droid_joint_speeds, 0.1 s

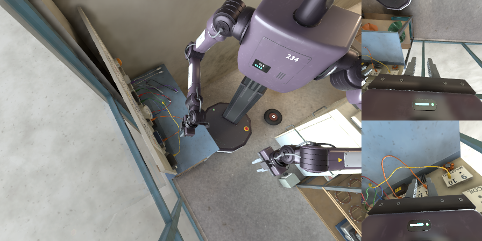R joints -3 29 -29 109 -12 -82 100, 444 -206 162, 34 -23 -91, 78 61 13, 25. L joints 63 66 -77 127 -70 -24 115, 406 198 284, 26 -14 -96, 48 88 0, 30. Torso joints 935. Base. Camera 632 -44 1125, -24 -21 -95, -56 83 -4

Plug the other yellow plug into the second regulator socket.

[-0.37, -0.34, 0.59, -0.02, 0.28, -0.35, 0.13, 0.77, 0.00, 0.00, 0.00, 0.00, 0.00, 0.00, 0.00, 0.73, 0.000, 0.000, 0.000, 0.00]
